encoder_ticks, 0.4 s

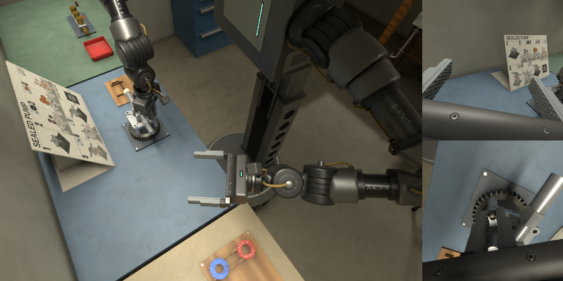R joints 100 -1 -128 101 -51 3 -123, 458 -45 118, 0 0 -100, 73 68 0, 12. L joints -30 76 -7 133 18 -3 -127, 457 332 304, 84 -54 -7, -55 -84 -5, 110. Torso joints 870. Base. Camera 553 571 868, -26 -47 -84, -88 48 1
3182,2036,588,3195,1472,2081,646,12,1712,2916,1963,3561,2254,2015,604,110,870,0,0,2048

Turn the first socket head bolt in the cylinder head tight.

3209,2015,542,3201,1526,2095,267,0,1715,2915,1962,3562,2252,2013,604,110,870,0,0,2048
